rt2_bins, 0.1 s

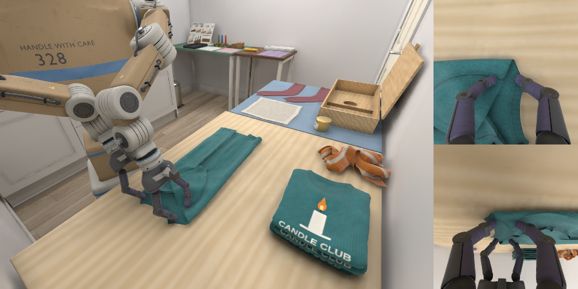R 412 54 19, 50 25 -83, -41 91 3, 32, tips 0 -25 146, 0 24 147. L 528 102 19, 37 20 -91, 40 -92 -4, 33, tips 0 25 146, 0 -24 146. Base. Camera 872 7 468, -70 44 -57, 54 84 -1

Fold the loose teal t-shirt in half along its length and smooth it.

0 128 128 127 128 128 128 190 128 128 128 128 128 128 128 128 127 128 128 128 189 128 128 128 128 128 128 128 128 128
